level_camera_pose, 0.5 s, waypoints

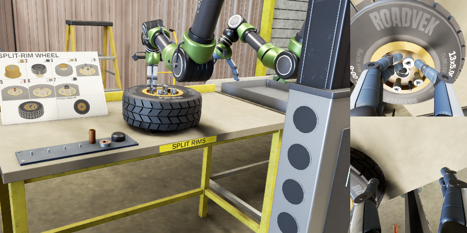R 215 250 1471, 6 100 5, 97 -7 22, 126, tips 0 -75 146, 12 74 147, -12 74 147. L -82 275 1363, 0 100 0, -6 0 100, 24, tips 0 21 146, 12 -21 147, -12 -20 147. Base. Camera 436, 1 29 96, 100 -5 0
R554562618506600505597493522126t500500500i500500500m500500500 L479569591500600500494500600024t500500500i500500500m500500500 B500500500

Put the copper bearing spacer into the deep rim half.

R554562618506600506597493523126t500501501 L479570591500600500503500600017t500499499i500509500m500503500
